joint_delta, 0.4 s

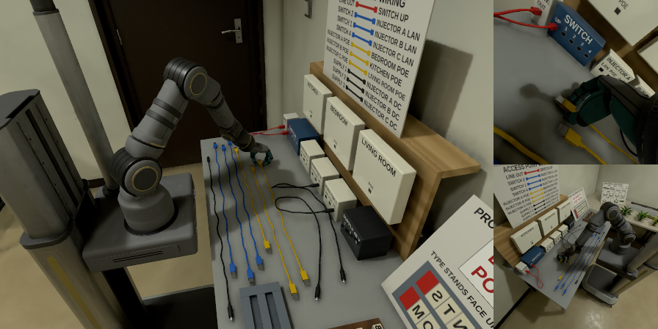R joints -32 40 14 111 -101 26 135, 434 306 764, 0 14 -99, 100 2 0, 22, tips 12 22 104, 20 57 105, 5 57 105. Torso joints 497. Base. Camera 259 -663 1455, 10 81 -58, 98 -17 -7

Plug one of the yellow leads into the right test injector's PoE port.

R500502500499497501503491t501505500i500496500m500496500 B500500500
